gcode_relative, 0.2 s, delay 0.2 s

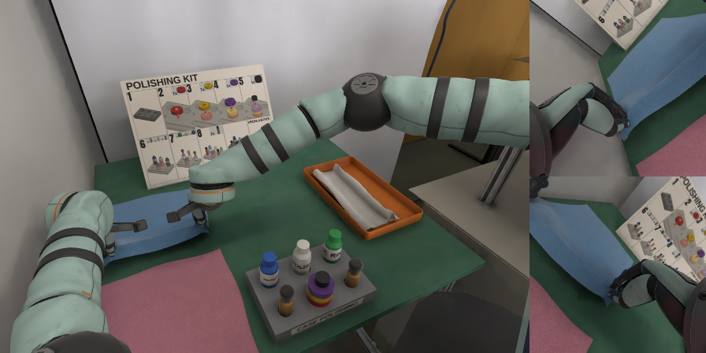R 627 -1 42, 0 0 -100, 93 -38 0, 0, tips 15 37 102, 18 49 105, 3 44 105. L 709 173 42, 4 4 -100, -94 34 -2, 0, tips 13 -28 104, 16 -40 103, 5 -37 105. Base. Camera 181 281 532, 54 -61 -58, -75 -67 0

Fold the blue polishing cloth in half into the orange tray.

T1 G91 G1 X0.7 Y-1.1 Z3.5
T2 G91 G1 X0.3 Y-0.5 Z3.0
